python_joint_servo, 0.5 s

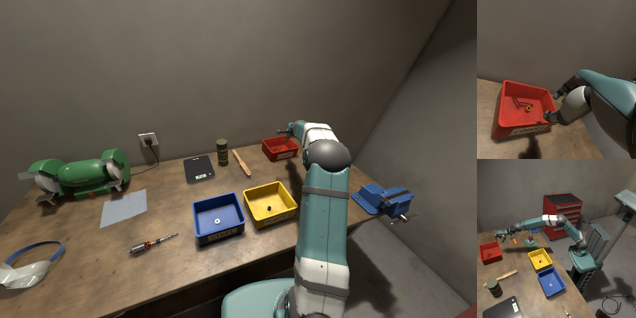R joints 17 39 73 10 8, 798 -202 1101, 36 -2 -93, 86 -38 34, 19, tips 15 23 125, 15 71 126, 7 43 74. Torso joints 635. Base. Camera 25 164 1597, 77 -8 -64, -10 -99 0
arm.servo_j([0.294, 0.687, 1.278, 0.181, 0.148])
arm.gripper.move(0.019)
arm.move_thumb(0.015, 0.023, 0.125)
arm.move_index(0.015, 0.071, 0.126)
arm.move_middle(0.007, 0.043, 0.074)
torso.move(0.635)
base.move(0.000, 0.000, 0.000)

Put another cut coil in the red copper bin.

arm.servo_j([0.326, 0.470, 1.609, 0.086, -0.241])
